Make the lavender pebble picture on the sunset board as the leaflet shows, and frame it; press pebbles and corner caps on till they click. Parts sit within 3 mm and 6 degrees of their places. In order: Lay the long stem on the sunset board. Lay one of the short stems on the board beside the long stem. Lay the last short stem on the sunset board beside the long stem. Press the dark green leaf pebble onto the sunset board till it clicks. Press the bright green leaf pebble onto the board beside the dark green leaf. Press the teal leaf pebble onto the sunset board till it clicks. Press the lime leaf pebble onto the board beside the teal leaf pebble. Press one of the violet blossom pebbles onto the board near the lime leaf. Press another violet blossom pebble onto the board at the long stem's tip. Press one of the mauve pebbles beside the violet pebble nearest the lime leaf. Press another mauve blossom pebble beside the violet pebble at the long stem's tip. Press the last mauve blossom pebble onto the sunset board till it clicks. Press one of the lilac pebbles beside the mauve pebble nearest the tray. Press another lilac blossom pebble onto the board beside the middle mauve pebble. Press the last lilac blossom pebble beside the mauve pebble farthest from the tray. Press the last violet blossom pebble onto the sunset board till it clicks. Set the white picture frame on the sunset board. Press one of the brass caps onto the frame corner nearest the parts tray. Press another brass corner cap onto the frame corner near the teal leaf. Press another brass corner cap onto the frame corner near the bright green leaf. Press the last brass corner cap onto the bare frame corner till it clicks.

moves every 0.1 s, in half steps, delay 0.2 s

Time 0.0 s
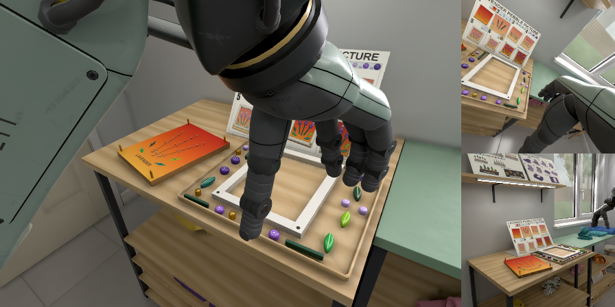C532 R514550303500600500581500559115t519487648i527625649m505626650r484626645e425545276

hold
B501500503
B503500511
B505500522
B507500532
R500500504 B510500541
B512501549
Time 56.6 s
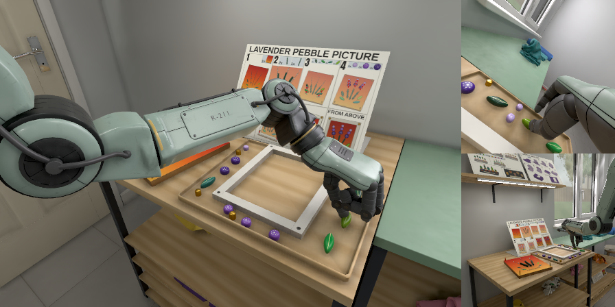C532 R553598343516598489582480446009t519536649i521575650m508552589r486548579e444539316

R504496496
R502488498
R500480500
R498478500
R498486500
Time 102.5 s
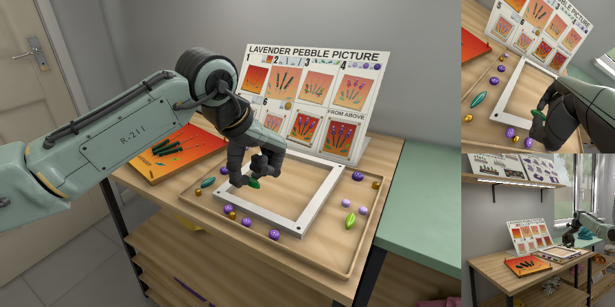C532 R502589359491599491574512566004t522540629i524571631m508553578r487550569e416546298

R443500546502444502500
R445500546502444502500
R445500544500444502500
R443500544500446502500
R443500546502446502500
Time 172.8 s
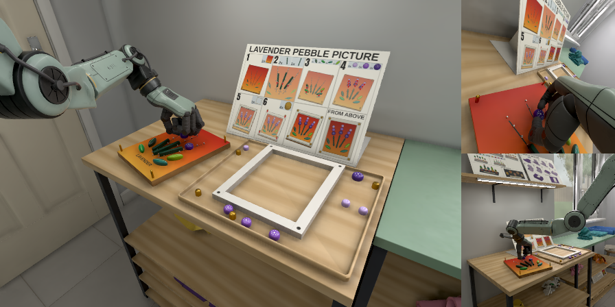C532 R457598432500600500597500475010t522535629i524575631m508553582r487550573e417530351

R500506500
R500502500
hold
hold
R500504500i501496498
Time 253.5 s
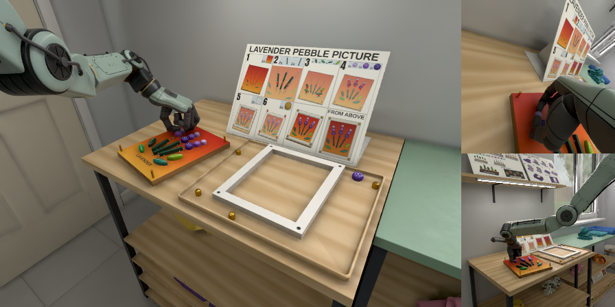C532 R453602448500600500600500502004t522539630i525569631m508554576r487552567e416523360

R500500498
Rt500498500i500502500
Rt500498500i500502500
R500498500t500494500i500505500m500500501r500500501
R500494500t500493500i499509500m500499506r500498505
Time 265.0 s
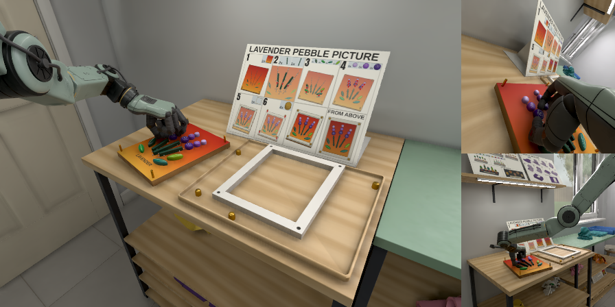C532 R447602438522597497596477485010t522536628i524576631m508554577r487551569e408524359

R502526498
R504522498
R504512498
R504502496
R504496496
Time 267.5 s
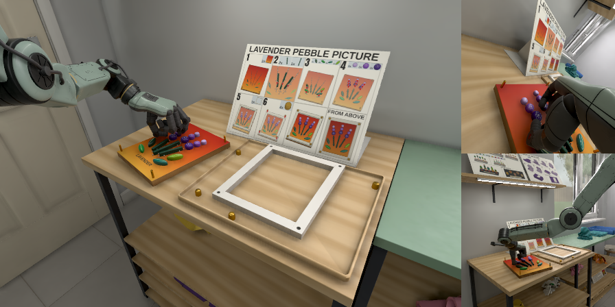C532 R447598437515599498598485485018t522530629i523582631m508552588r487549577e410527355

R504470500502500518500
R502472500501500512500
R502474500501500506500
R500480500
R500488500
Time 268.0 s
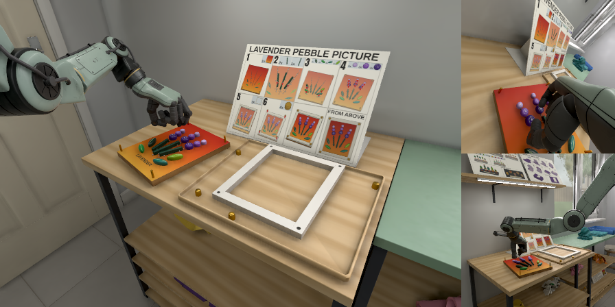C532 R447591437500600501599500485017t522531629i523582631m508552589r487548579e413529352

hold
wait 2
Rt500498504i500504506m499500505
Rt500486515i501518517m498502524
Rt502474519i503533518m498527549
Rt501466514i504532510m500565552
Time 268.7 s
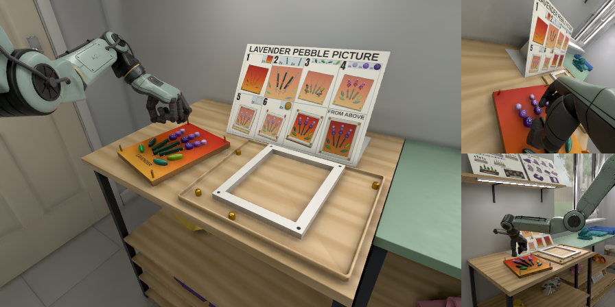C532 R447589437500600500599500485020t522529632i523585636m508552593r487548579e413529352

Rt499471504i507522501m502561532
Rt496484499m502541509
Rt497493498m501518500
Rt498498499
hold
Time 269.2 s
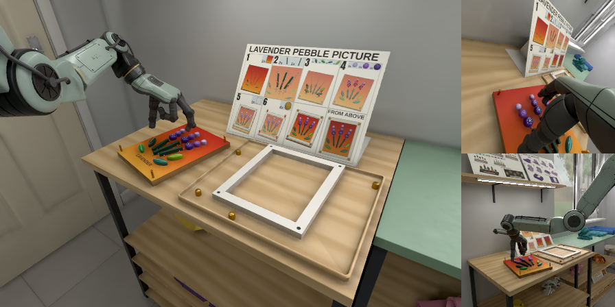C532 R447589437500600500599500485113t522489648i530625649m508617651r487548579e413529352

R502498498t499506501i500498501m500498500
R504498496500496500500t500509501i500494501m500494500
R509496493500488500500t500511501i500491501m500490500
R515496488500480500500t500511500i500491500m500489500
R522496484500472500500t500511500i500491500m500489500
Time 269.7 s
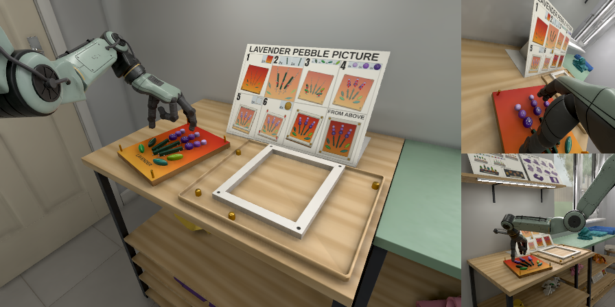C532 R448589437500600500599500487106t520495649i530620650m508620650r487548579e413531350

R528494479500464500500t500511500i500491500m500490500
R533494473500456500500t500511500i500490500m500490500
R535496472500452500500t500511500i500491500m500490500
R537496470500450500500t500510500i500491500m500489500
R539496470500450500500t500510500i500491500m500489500
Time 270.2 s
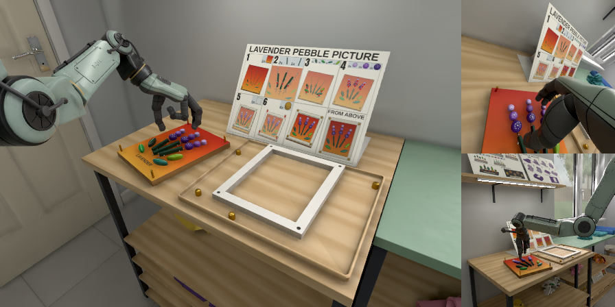C532 R455587431500600500598501521072t520512649i530604650m508603650r487548579e416539334

R539496470502450500500t500509500i500490500m500489500
R537496472502450500500t500508500i500489500m500494500
R537496470500450498500t500502500i500494500m500494500
R537498470500450498500t500502500i500494500m500495500
R537500472502452500500i500497499m500498499
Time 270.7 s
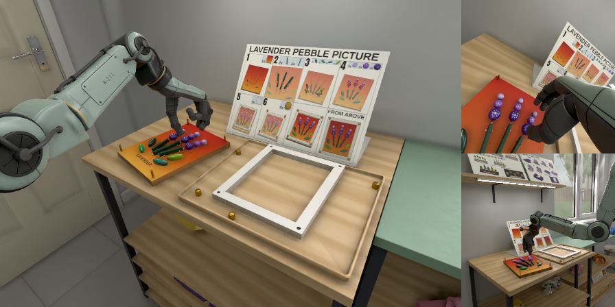C532 R466586423500600500576501565043t520526649i530588651m508588650r487548579e419543319

R537500474500452500500t499500500m500499500
R537498472500452500500t500501500i500498500m500499500
R539500472500452500500t500507499i500496500m500495499r500501499
R539502470500450500500t500502500i501500500m500499500r500500501
R539502470500448500500m500501500r500500501
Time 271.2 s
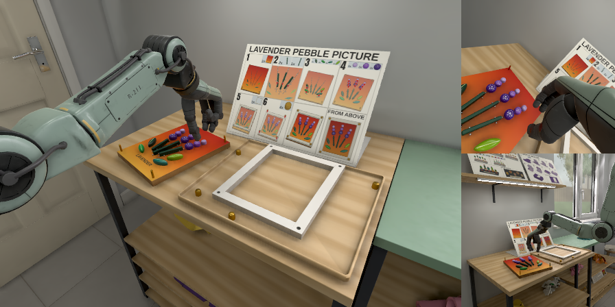C532 R476586415500600500537500593037t519527649i530583650m508584650r487548579e424544315

R539502472500448500500i500502500
R539502472498450502500
R539502470498450502500t500499500
R539504470500450500500
R537504470500450500500
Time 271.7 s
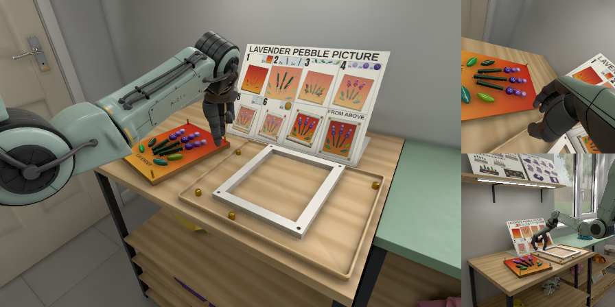C532 R486586408500600500493500600036t519529649i531584650m508583650r487548580e433541318

R537506472498448500500
R539508472498448500500
R537512474498452500500
R535514474498456500500
R528512479498464500500
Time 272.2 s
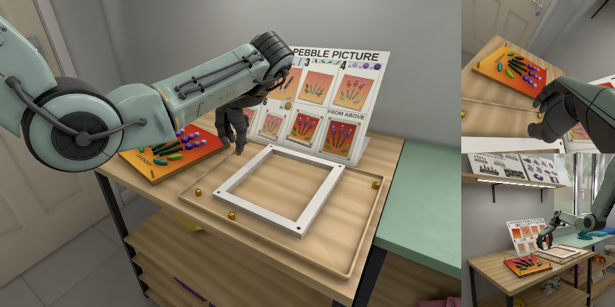C532 R498588399500600501442499582036t519529649i531584650m508584650r487548580e452532326

R522512484498472500500
R513512489498480500500
R509510493500488500500
R504510496500494500500
R502506498
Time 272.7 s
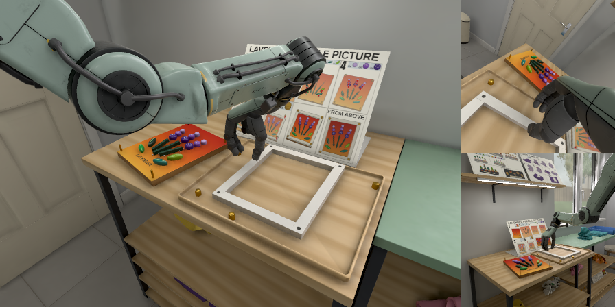C532 R504591394500600500422500563036t519529649i531584650m508584650r487548580e461526330

R502504500498498498500
hold
R498500500500500500500
hold
R500500498
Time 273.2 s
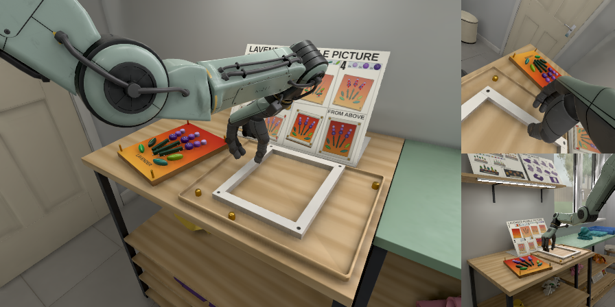C532 R505593394500600500420501560036t519529649i531584650m508584650r487548580e462525331

hold
R500502500
R500504500
R500506498
R500512496
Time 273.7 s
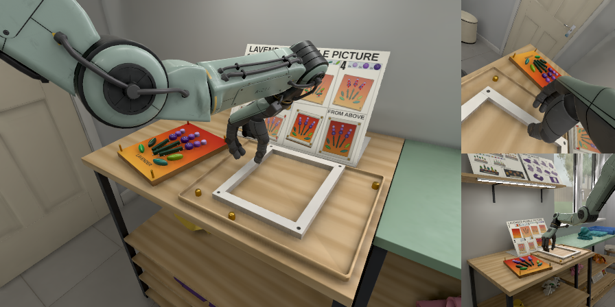C532 R505593394500600500420500560036t519529649i531584650m508584650r487548580e462525331

R498520498
R500524500502500500500
R500526500
R500522500500500500500
R500516500
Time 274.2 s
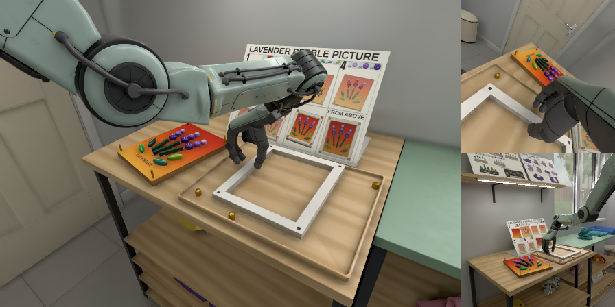C532 R504598393500600500420500560036t519529649i531584650m508584650r487548580e463525331

R500508500
hold
hold
Rt500504500i500497500m500497500
Rt500505500i500496500m500495500
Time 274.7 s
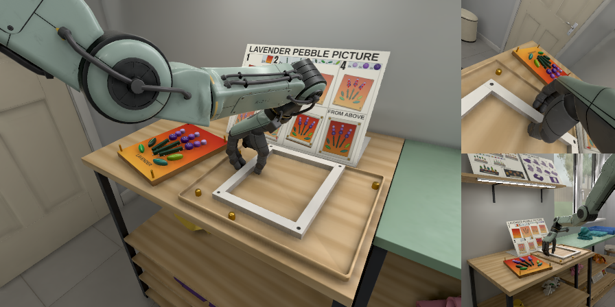C532 R504601393500600500420500560036t519529649i531584650m508584650r487548580e464524331

Rt500505500i500496500m500495500
Rt500505500i500495500m500495500
Rt500505500i500496500m500495500
Rt500505500i500495500m500495500
Rt500506500i500495500m500499500
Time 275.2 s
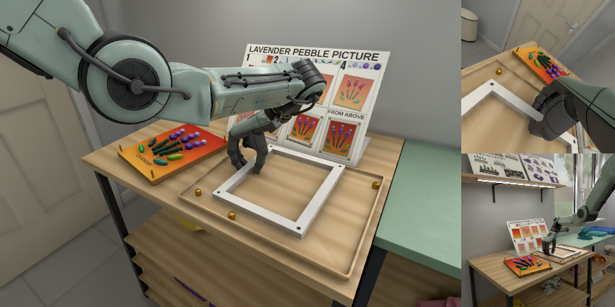C532 R505601393500600500420500560025t519533649i531578650m508577650r487548580e463524331

Rt500506500i500495500m500501500
Rt500503499i500499500m500499500
Rt502516495i499493498m500492497r500500498
Rt503530489i498486495m499485494r500500496
Rt505539483i497481492m499482491
R500500500500500500500r500500496
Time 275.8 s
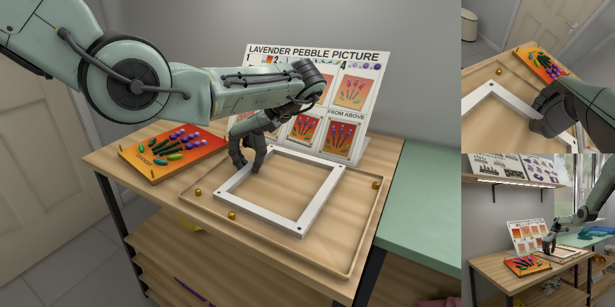C532 R505601393500600500420500560017t519537649i531574650m508574650r487548579e463524331

R498496502498500498500t505539483i497481492m499482491r500500497
R498490502495500493500i497481493m498482492r500500497
R498484502493500491500r500501497
R498476502495500491500
R498468502497500494500r500501497
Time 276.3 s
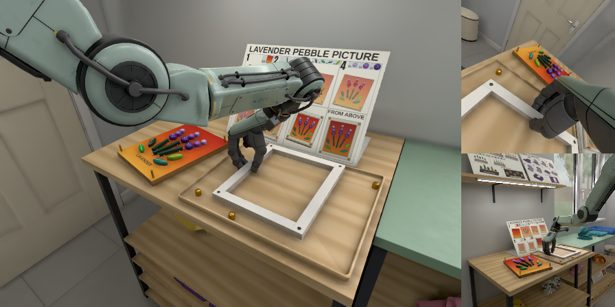C532 R504600393503600497420504560016t519538649i531573650m508573649r487548573e461526331

R500464500
R500466500r500501497
R502472500
R500480500
R500488500r500502499
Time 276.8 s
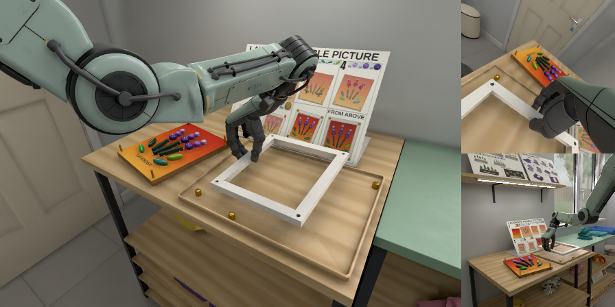C532 R504592393507600496420508560016t519538649i530573650m507572649r487550569e459527331

R500496500498500500500
hold
hold
R494492503
R487484509
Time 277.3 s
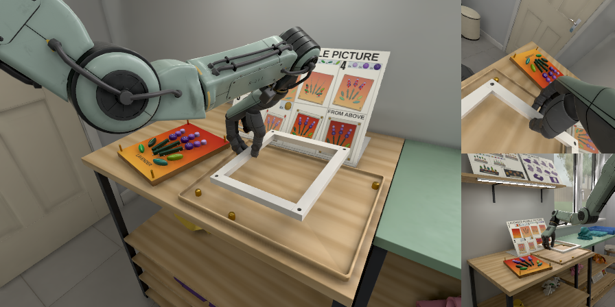C532 R504590393506600495420508560016t519538649i530573650m507572649r487552567e459527331

R474482517498502498500
R459482528498504500500
R441484540500504500500
R430486549500504500500
R424490552498504500500
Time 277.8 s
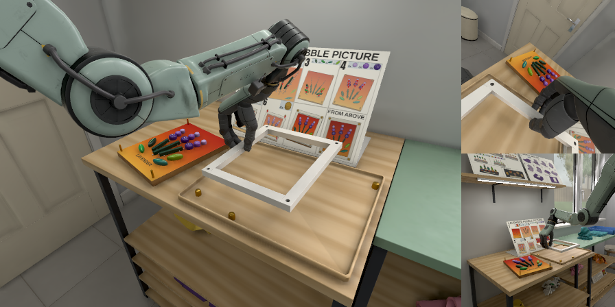C532 R497586398506600495422508562016t519538649i530573650m507572649r487552567e454529332

R424490552500504500500
R424494552500506500500
R426494552500506502500
R426496552500504502500
R426498550500504500500
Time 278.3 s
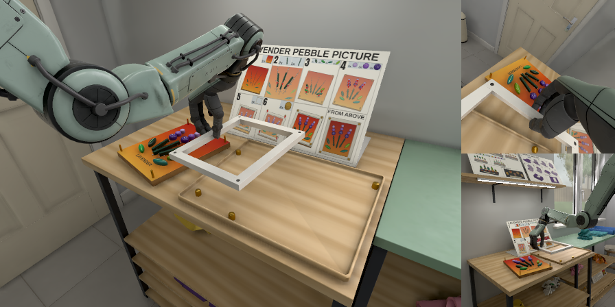C532 R476583413506600494425509565016t519538649i530573650m507572649r487552567e444532336

R426500552500506500500
R424502552
R424504552502504500500t504539483m500484493
R426506552502506500500
R426508550500506500500
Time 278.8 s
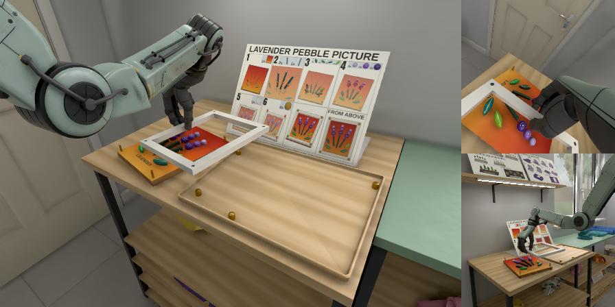C532 R457583426505600493427509568016t519538649i530573650m507572649r487552567e437532340

R428510548500504500500
R439510542502504500500
R452510533
R469510523500502498500
R482508514
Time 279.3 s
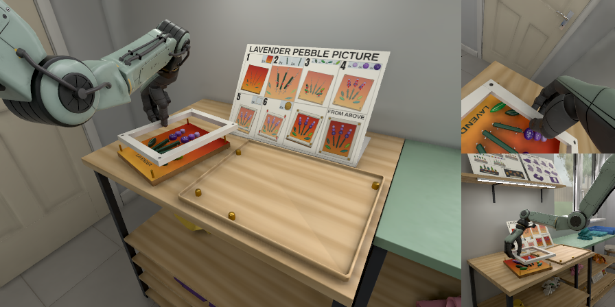C532 R436586441504600493431508572016t519538649i531572650m508573649r487552567e429531347

R489506507
R496502504
R498500502502502500500
R500500500
hold
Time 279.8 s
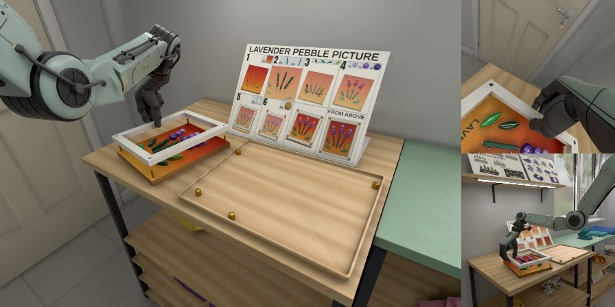C532 R432588444505600493431508572016t519538649i531572650m508573649r487552567e428530348

hold
hold
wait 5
R500504498
R502508498498502498500
R502510498
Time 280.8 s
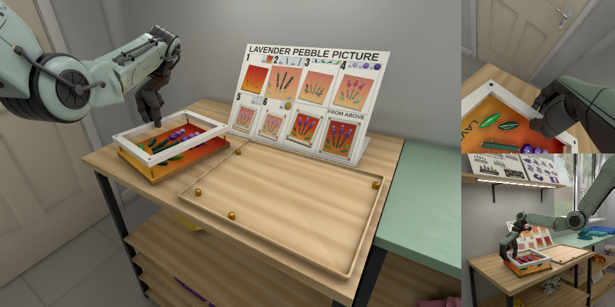C532 R432589444504600494432508573016t519538649i531572650m508573649r487552567e428531347

R500510500
R500510500
R500506500
R500506500
R500506500
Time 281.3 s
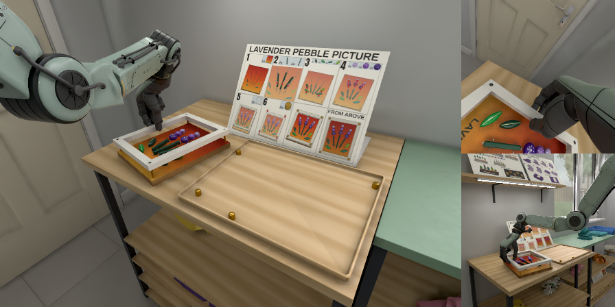C532 R432592444505600493432508573016t519538649i531572650m508573649r487552567e428531347

R500506500
R500504500
R500504498
hold
hold
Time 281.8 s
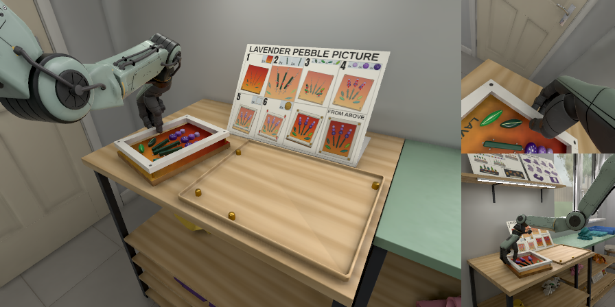C532 R432593444505600493432508573016t519538649i531572650m508573649r487552567e428531347

hold
R500504500
R500510500500500500500
R500512500
R500514500
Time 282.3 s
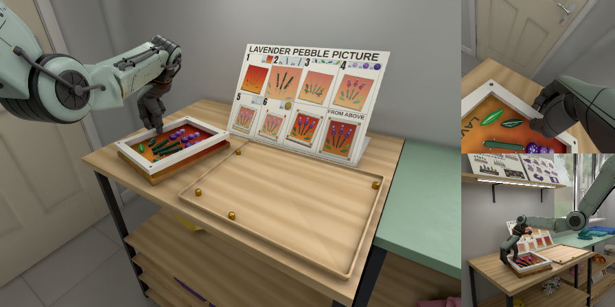C532 R432595444505600493432508573016t519538649i531572650m508573649r487552567e428531347

R500512500502500500500
R500508500
hold
hold
R500502500500500500500t502521493i498490497m499492497
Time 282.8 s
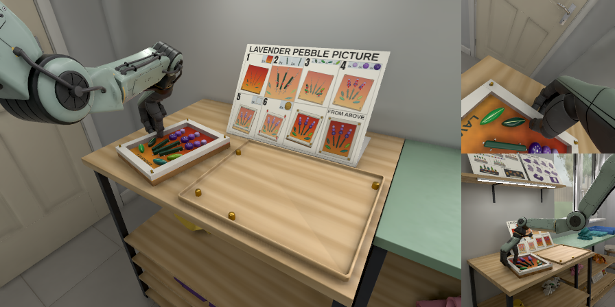C532 R432598444504600495432507573016t519538649i531572650m508573649r487552567e428531347

Rt501500500i500499500m500499500
Rt500499500i500501500m500501500
hold
Rt500500499i500501500m500501500
Ri500501500m500501500
Rt500496500i500505500m500505500r500500501
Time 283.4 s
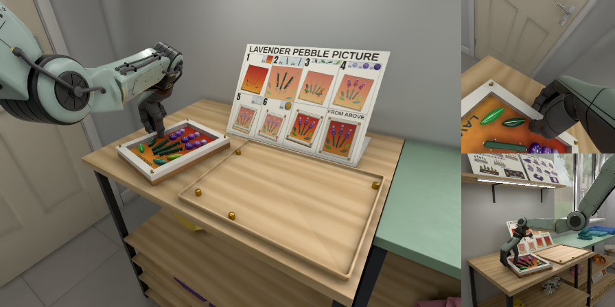C532 R432598444504600495432506573020t519535649i531574650m508574650r487552567e428531347

R500500500t500494500i500508500m500508500r500498505
Rt500496500i500506500m500505500r500499506
Rt500499500i500502500r500499506
R500498500t500501500i500499500r500499506
R500496500r500498505
R500490498502500502500t500501500r500498504
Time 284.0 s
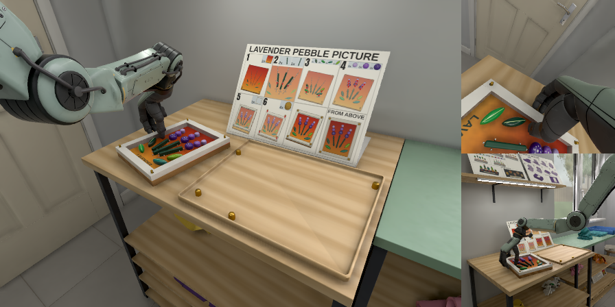C532 R432598444504600495432507573032t519530649i531581650m508581650r487550574e428531347

R500482498504500504500
R502474498506500505500
R502466498506500505500r500500501
R500466500506500505500
R500472500
